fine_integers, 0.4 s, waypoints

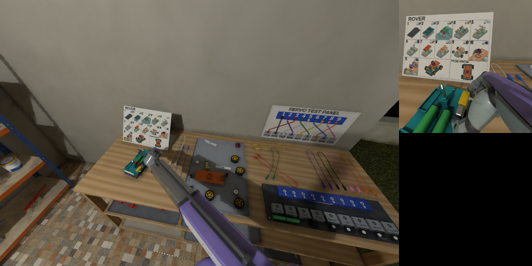R 673 657 860, 16 60 -79, 97 -24 1, 34, tips 14 8 122, 15 82 123, 7 32 70, -8 29 64, -17 31 56. Base. Camera 39 187 1679, 75 13 -65, 17 -99 0
67335,65660,85987,-20837,-16291,-7267,3441,1447,779,12236,1538,8201,12292,680,3238,7026,-772,2887,6409,-1719,3123,5644,0,0,0

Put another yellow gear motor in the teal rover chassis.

67319,65697,85544,-20836,-16299,-7265,1901,1590,2781,11934,1685,6006,12164,680,3239,7086,-792,2863,6359,-1675,3130,5703,-12,-18,1
